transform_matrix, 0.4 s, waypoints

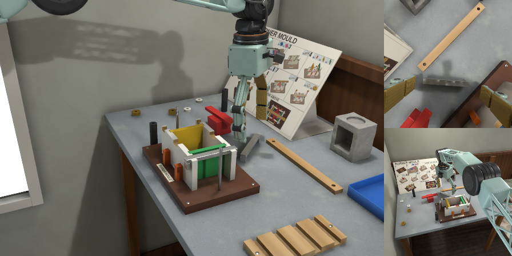R 1139 85 82, 4 -8 -100, -80 -60 2, 156. Base. Camera 580 -729 571, 37 81 -45, 91 -41 0
matrix: 0.594 -0.803 0.038 1.139 -0.799 -0.595 -0.085 0.085 0.091 0.020 -0.996 0.082; gripper: 0.156
base: 0.000 0.000 0.000

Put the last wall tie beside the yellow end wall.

matrix: 0.639 -0.767 0.066 1.142 -0.762 -0.642 -0.084 0.087 0.107 0.004 -0.994 0.022
